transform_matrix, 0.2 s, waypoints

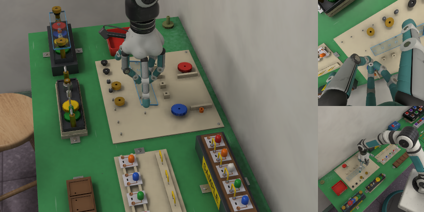R 580 -48 104, 1 0 -100, 98 -17 1, 8, tips 0 -13 146, 102 -33 138, 7 10 146, -7 9 146, -102 -33 138. Base. Camera 64 -922 904, 41 63 -66, 85 -53 1
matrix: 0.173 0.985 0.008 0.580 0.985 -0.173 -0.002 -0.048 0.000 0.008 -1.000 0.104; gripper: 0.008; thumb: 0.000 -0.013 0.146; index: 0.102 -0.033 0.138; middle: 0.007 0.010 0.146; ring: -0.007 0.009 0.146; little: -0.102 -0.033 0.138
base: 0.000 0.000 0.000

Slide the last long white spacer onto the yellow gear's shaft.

matrix: 0.179 0.984 0.002 0.533 0.984 -0.179 -0.002 -0.028 -0.002 0.003 -1.000 0.115; gripper: 0.000; thumb: 0.000 -0.010 0.144; index: 0.102 -0.034 0.138; middle: 0.005 0.008 0.145; ring: -0.006 0.008 0.145
